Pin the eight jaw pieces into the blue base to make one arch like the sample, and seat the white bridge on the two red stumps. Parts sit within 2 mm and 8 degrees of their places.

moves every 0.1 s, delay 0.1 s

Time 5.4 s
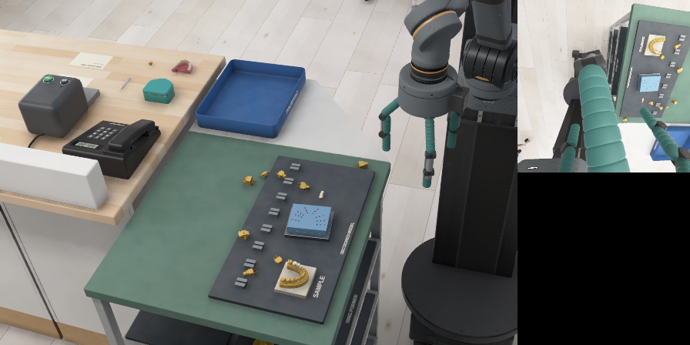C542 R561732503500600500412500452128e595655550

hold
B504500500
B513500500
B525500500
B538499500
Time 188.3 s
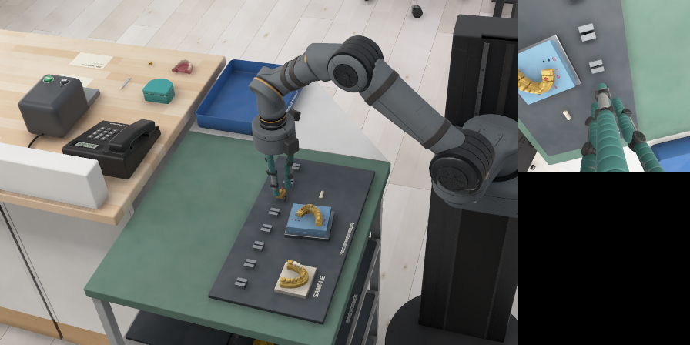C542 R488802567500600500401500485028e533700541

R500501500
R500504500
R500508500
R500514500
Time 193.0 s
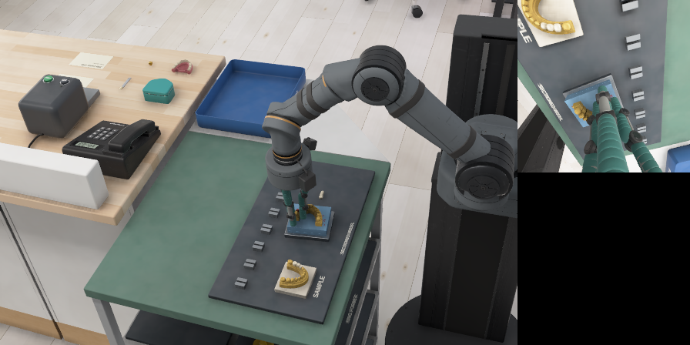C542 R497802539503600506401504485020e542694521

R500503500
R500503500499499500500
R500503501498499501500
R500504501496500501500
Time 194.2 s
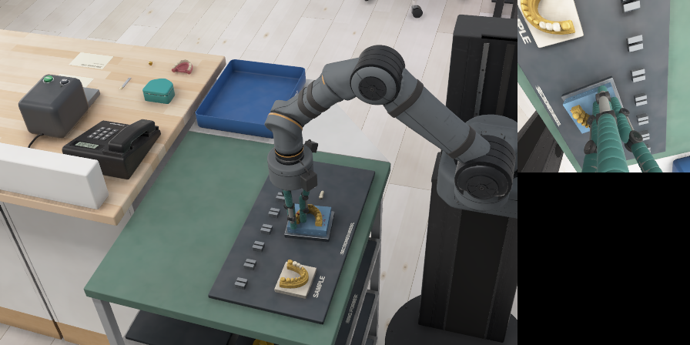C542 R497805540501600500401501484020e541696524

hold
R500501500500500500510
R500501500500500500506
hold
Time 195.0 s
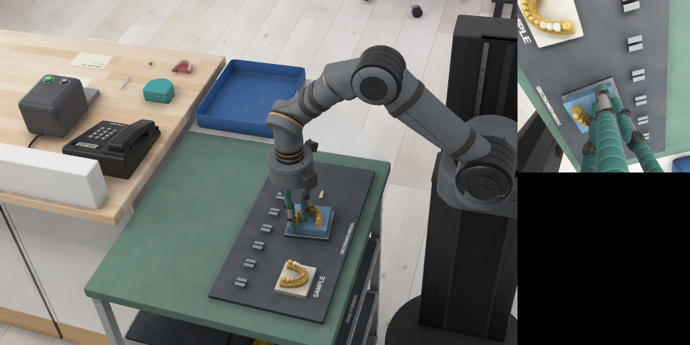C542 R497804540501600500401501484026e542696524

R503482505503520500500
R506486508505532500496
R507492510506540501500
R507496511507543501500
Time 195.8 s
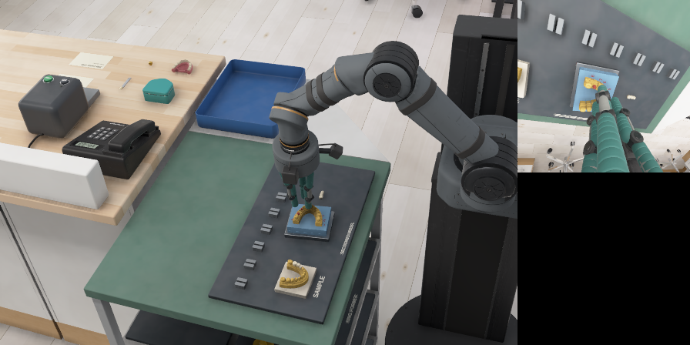C542 R502796547504599515437491577022e547692521

R507497511509544507500
R507497512509544508500e506506497
R507497511509544510500
R508497511510543511500
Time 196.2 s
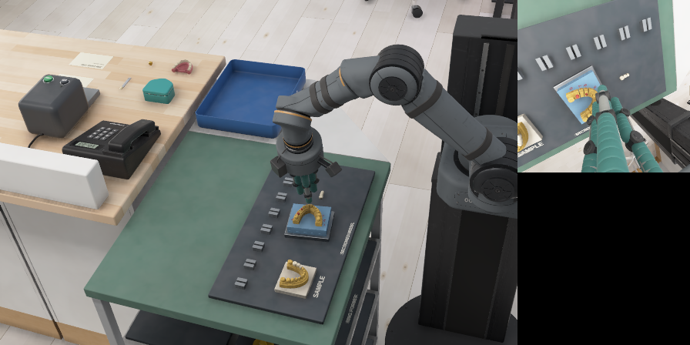C542 R506794552507597524500476597022e550693520

R507497511510543511500
R507498511510543512500
R507499512510542514500
R508502514510541515500
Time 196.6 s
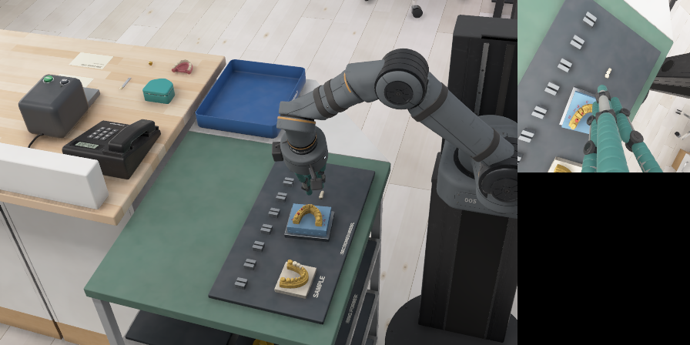C542 R509793557509594534563468571022e552695518

R509507516511541516500
R507516517509531512500
R505526517505516507500
R504529515
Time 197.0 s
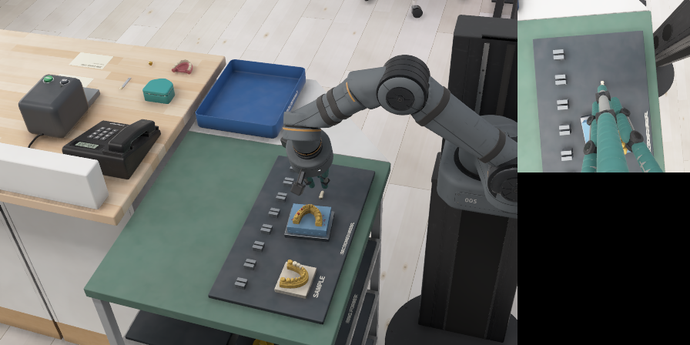C542 R512798564511590542594477525022e552699519

R503523511500501501500
R502514506
hold
R500501500
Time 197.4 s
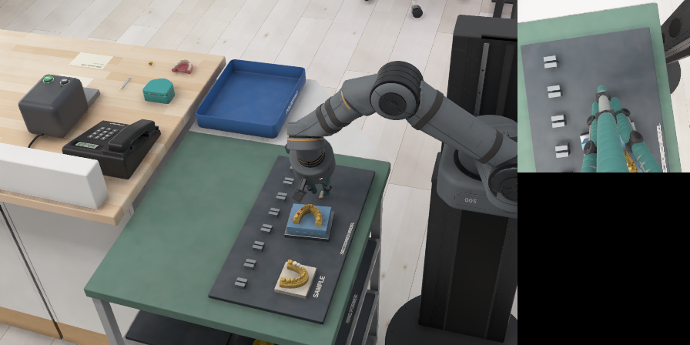C542 R514807569511590542595478522022e550705523

hold
hold
R500502501
R501505502
R501509504
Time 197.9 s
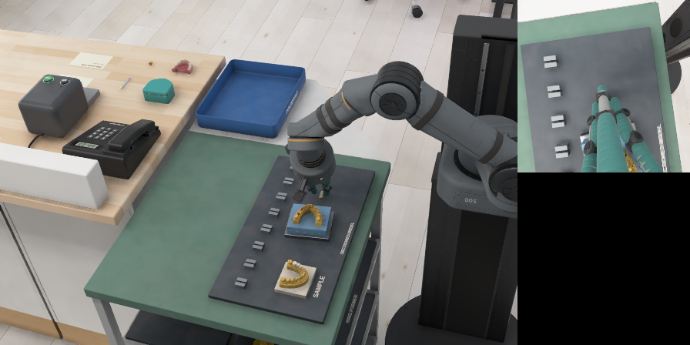C542 R514807569510590542595479523022e550705523

R501511505
R501508504501500500500
R500504502501501500493
R500502501500500500500
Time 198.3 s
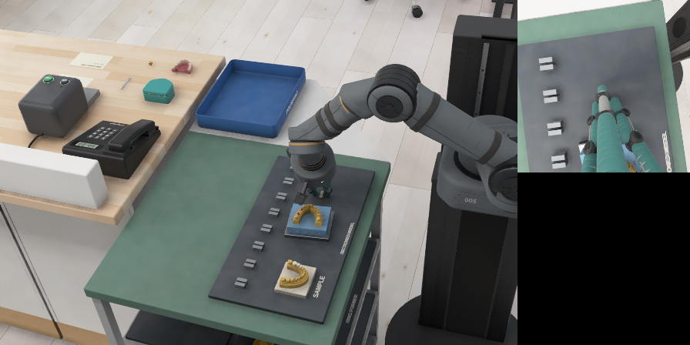C542 R514811571511590543595478522022e549707524

R500502500
hold
hold
R500500500500500500495
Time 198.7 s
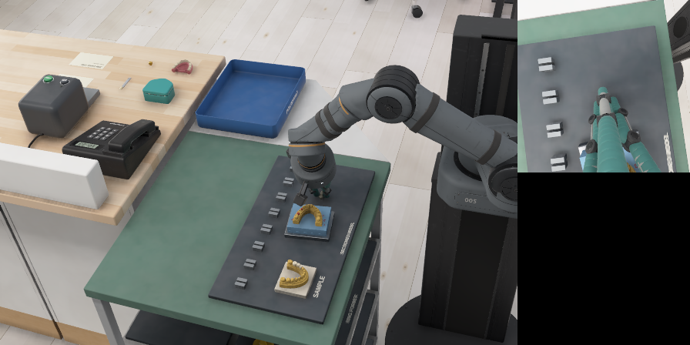C542 R514812571511590543595478522015e549708524

hold
hold
hold
R500495500500500500497
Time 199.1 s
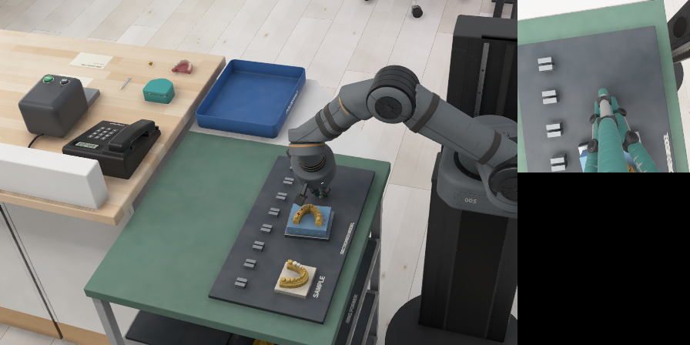C542 R514812571511590543595478522010e549708524

R499489498500501500500
R494481489500503500500e501494492
R487475478500505500500
R483473469500507500500
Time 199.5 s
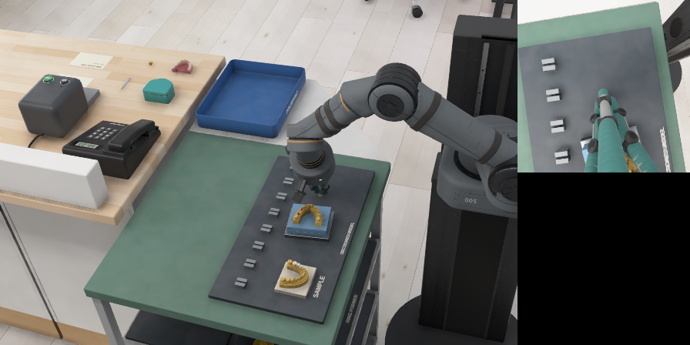C542 R513807569511590542596478520009e550706523

R480474465500509499500
R479476464500509499500
R479479465500509499500
R485492473500507500500
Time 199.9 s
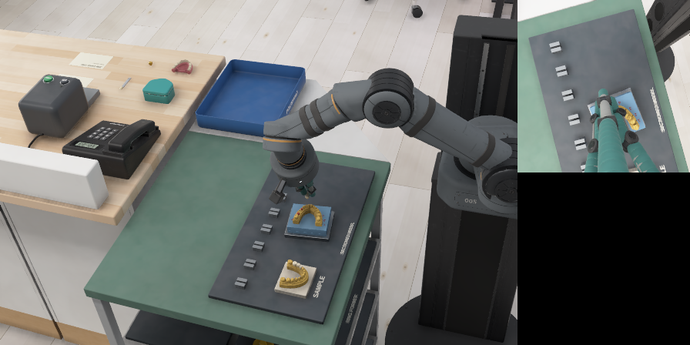C542 R504796554517590541597478509009e544703515

R491507484500504500500
R496512493
R498510498499501500500
R500506500
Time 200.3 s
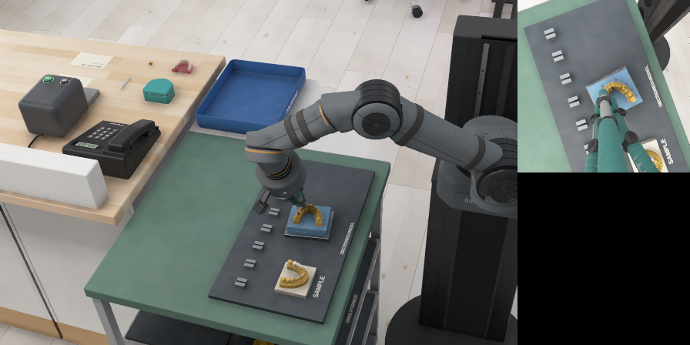C542 R500796546520590540597478502009e539706511

hold
hold
hold
hold
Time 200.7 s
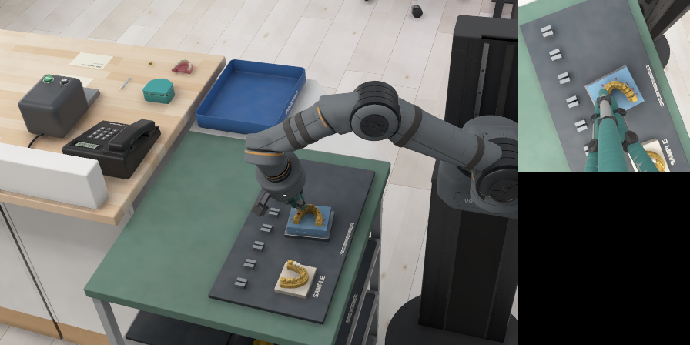C542 R500797546520590539597478502009e538707511

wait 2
R500500500501500500500
R500501499503500499500
R500501499503500498500
hold
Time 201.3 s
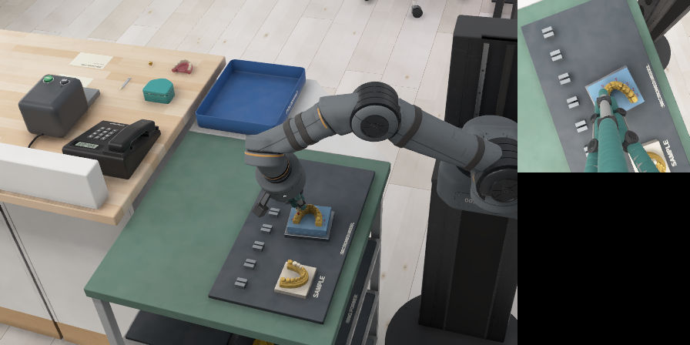C542 R500797546520589541597477501009e538707510

hold
R500502500
R500503499
R500503499
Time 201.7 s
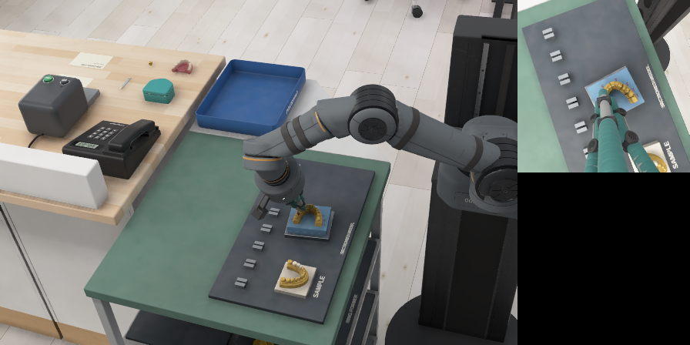C542 R500798546522588542597476501009e537708510

R500503500
R500504501
R500504500
R500500500
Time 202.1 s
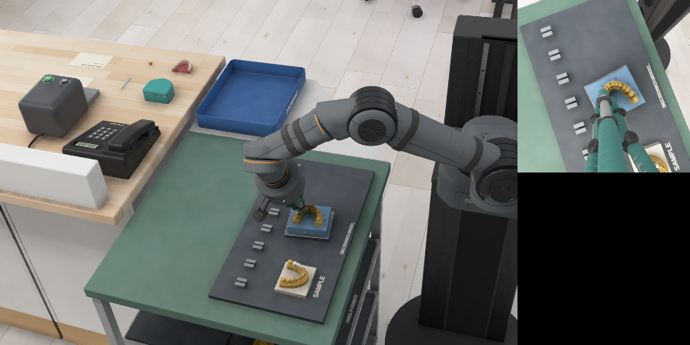C542 R500799546522588542597476501009e537709510

hold
hold
hold
hold
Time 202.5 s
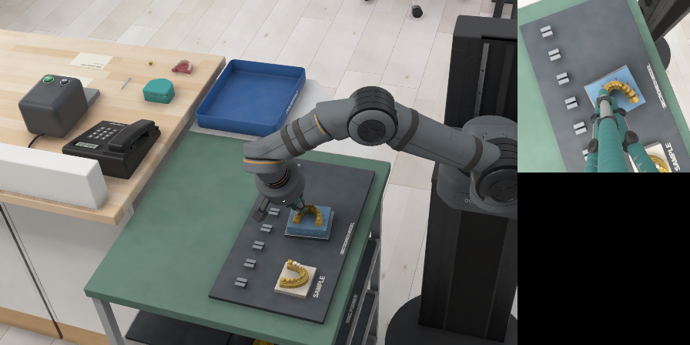C542 R500799546522588542597476501009e537709510

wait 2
R500501500
R500502500
R500503500
R500504500
R500500500
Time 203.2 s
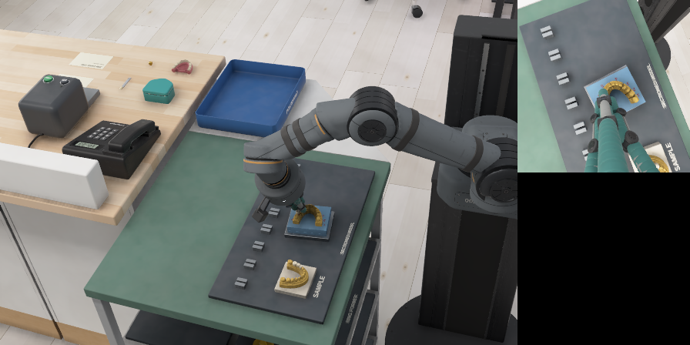C542 R500799546521588542597476501009e537709510

hold
hold
hold
hold
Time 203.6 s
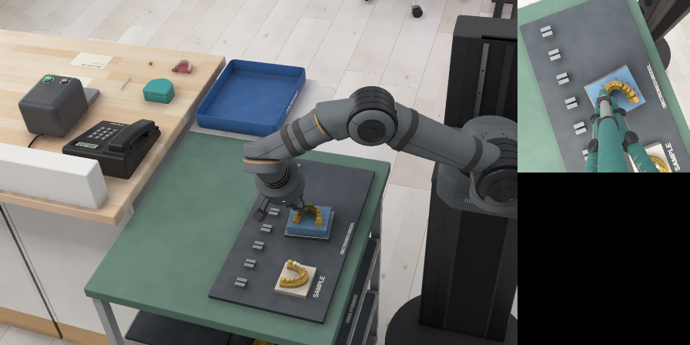C542 R500799546522588542597476501009e537709510

hold
R500500500500500500513
hold
hold
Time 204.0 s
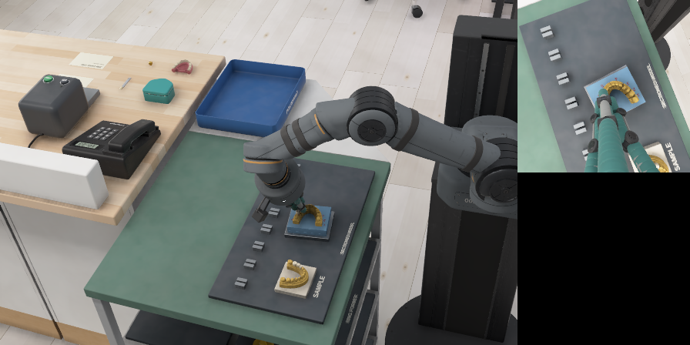C542 R500799546522588542597476501009e537709510

hold
hold
hold
R500499499
R499496498
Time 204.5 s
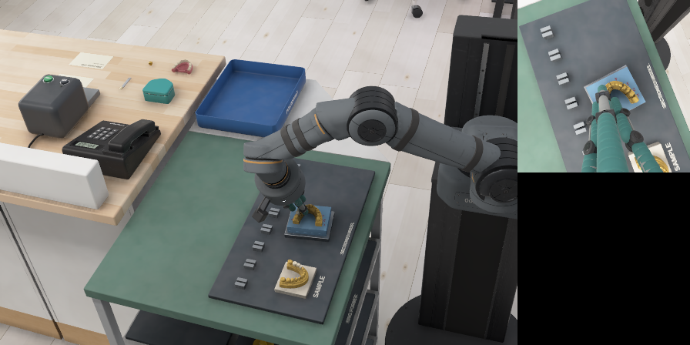C542 R500799546522588542597476501022e537709510

R498490495
R498483493501500501500
R502477491501500503500
R509470490502500505500
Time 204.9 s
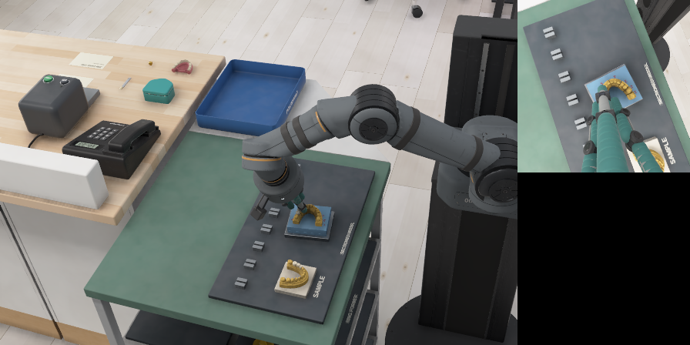C542 R499795544521588542597477501022e538707509

R514466490503500507518
R515464489503500508500
R513468491502500507500
R510477494502500505500
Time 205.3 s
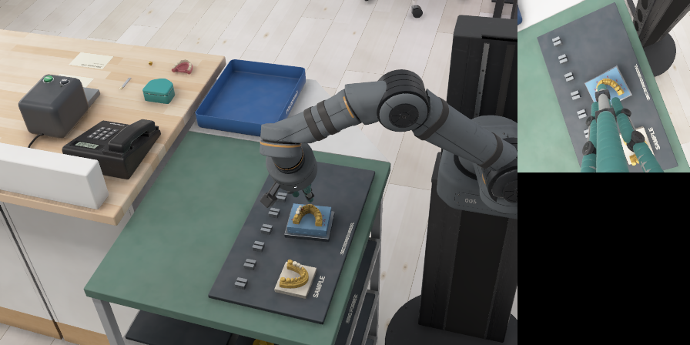C542 R504780539511589545599487501029e551696505

R506486497
R502494498501501500500
hold
hold
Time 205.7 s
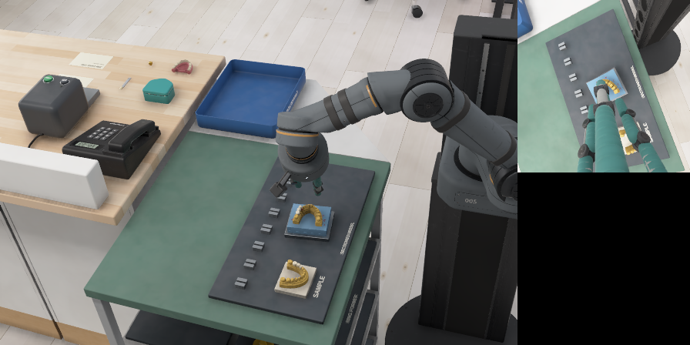C542 R507773537507588547600492500040e558691503

hold
R497512505498501498500
R492526511497503495480
R486540517495505492500
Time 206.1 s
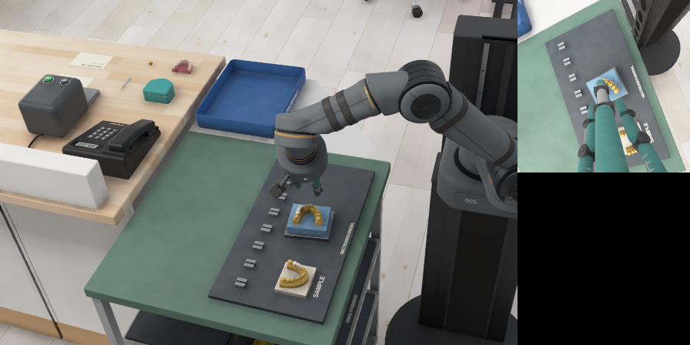C542 R506775538508588546600491499040e556693504

R484547520494505491500
R488540515495504494500
R494526508497502497500
R499512502
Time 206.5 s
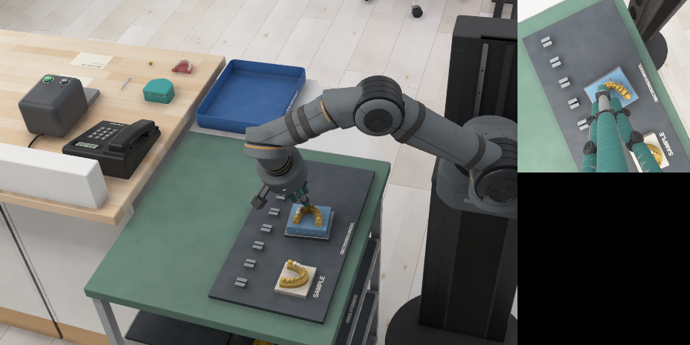C542 R501793545522590539597479493020e539704511

hold
hold
hold
hold
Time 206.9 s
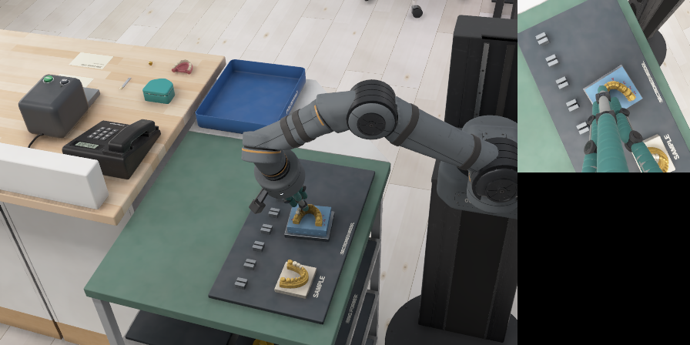C542 R500796546523590537597478493020e537706512

R500500500
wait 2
R500502500
R500504500
R499506500
R499506500
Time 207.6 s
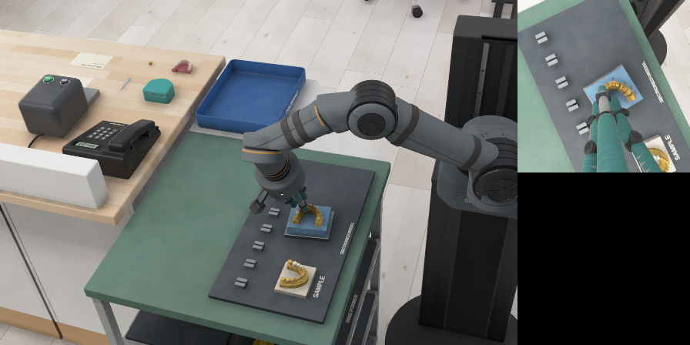C542 R500797546523590537597478493020e537707512

R500505500
R500503500
hold
hold
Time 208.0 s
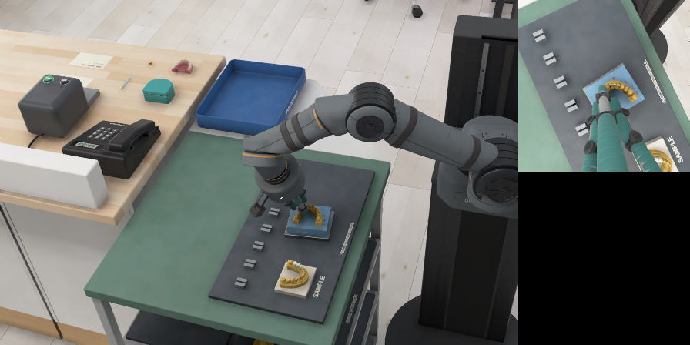C542 R500799546523590538597478493020e536708512

R500500500500500500490
hold
hold
hold
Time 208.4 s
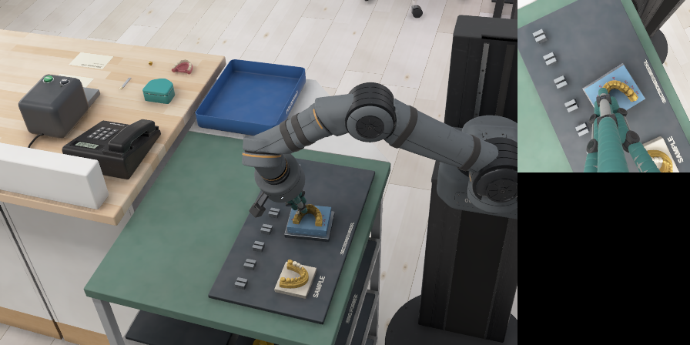C542 R500799546523590538597478493010e536708512

hold
hold
R500500500500500500512
hold
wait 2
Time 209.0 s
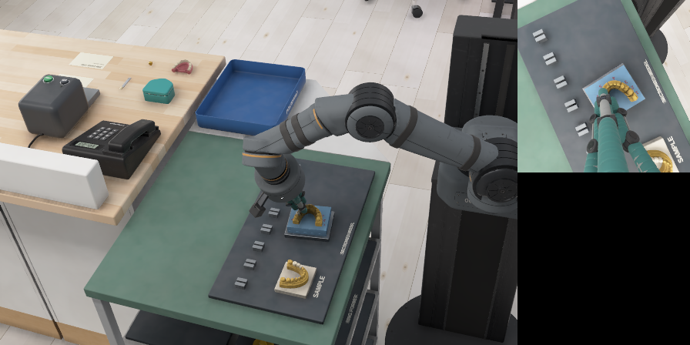C542 R500799546523590538597478493014e536708512

hold
hold
R500499499
R499495498
R498489496
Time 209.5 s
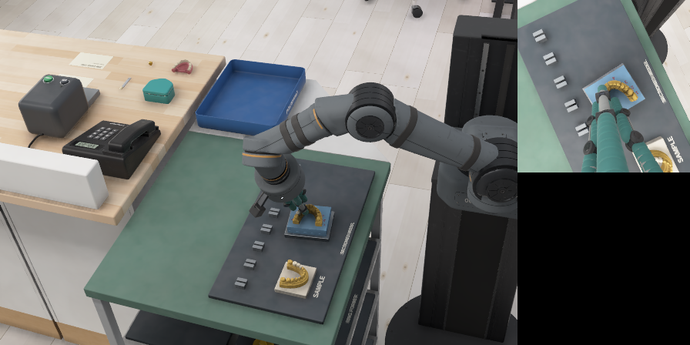C542 R500799546523590537597478493022e536708512

R498483493500500501500
R502476491501501503500
R509469490502500506500
R514465490503500507518
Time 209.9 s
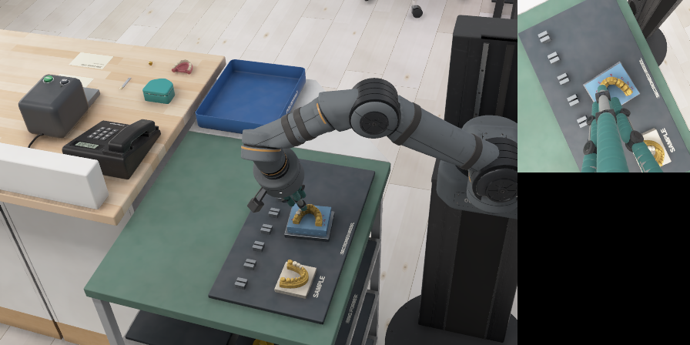C542 R500792543521590538598480493022e539704510

R516464490503500507500
R513469492503500506500
R509477494502501505500
R506486496501501503500
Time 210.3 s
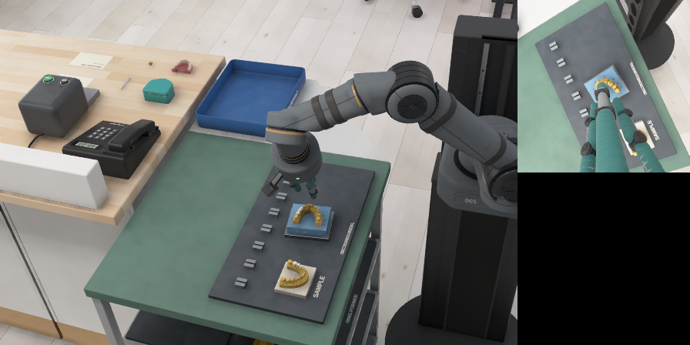C542 R506777538510590542599492493035e554693506

hold
hold
hold
hold
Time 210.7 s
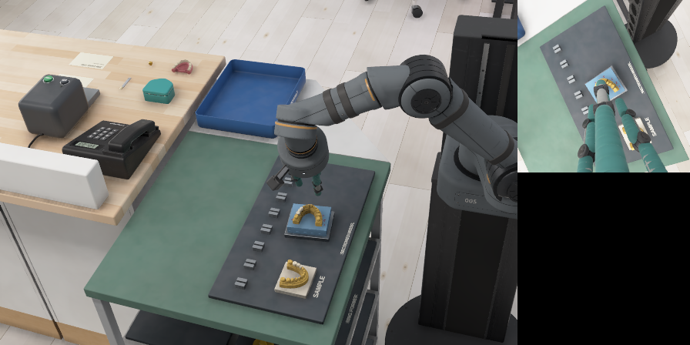C542 R507773537508590542600495492040e558690505

hold
hold
hold
hold
